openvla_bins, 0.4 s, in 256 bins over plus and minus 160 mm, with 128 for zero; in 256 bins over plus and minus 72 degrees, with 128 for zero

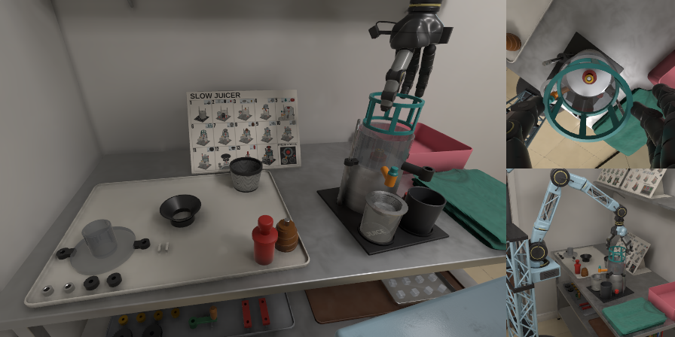R 362 -184 635, -1 86 51, 67 -37 64, 119, tips 0 -76 176, 30 94 176, 0 67 178, -30 95 176. Camera 500, 1 -86 -51

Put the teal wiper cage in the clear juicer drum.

126 136 132 129 129 127 174 128 128 128 128 128 128 128 128 128 128 128 128
